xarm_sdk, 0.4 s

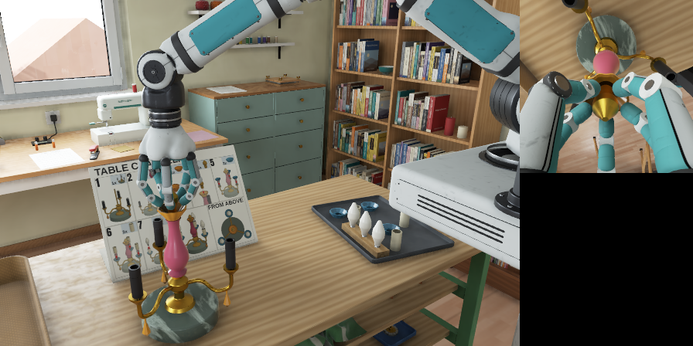R 444 521 291, 0 0 -100, -98 -22 0, 33, tips 0 -24 147, 23 -7 147, 15 20 146, -14 20 147, -23 -8 147. Base. Camera -332 748 628, 82 -46 -34, -49 -87 -1
arm.set_servo_cartesian([443.9, 521.1, 290.9, -179.9, 0.1, -77.5])
arm.set_gripper_position(177)
arm.move_thumb(0.0, -24.2, 146.5)
arm.move_index(23.4, -7.4, 146.6)
arm.move_middle(14.6, 19.7, 146.2)
arm.move_ring(-14.3, 19.9, 146.6)
arm.move_little(-23.3, -7.6, 146.5)
base.move(0.0, 0.0, 0.0)

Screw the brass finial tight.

arm.set_servo_cartesian([444.5, 522.3, 291.2, -180.1, 0.0, -49.0])
arm.set_gripper_position(116)
arm.move_thumb(0.0, -18.6, 146.6)
arm.move_index(17.3, -5.8, 144.8)
arm.move_middle(11.8, 15.9, 145.3)
arm.move_ring(-10.5, 14.5, 144.8)
arm.move_little(-17.3, -6.0, 144.7)
base.move(-0.1, -0.1, 0.0)
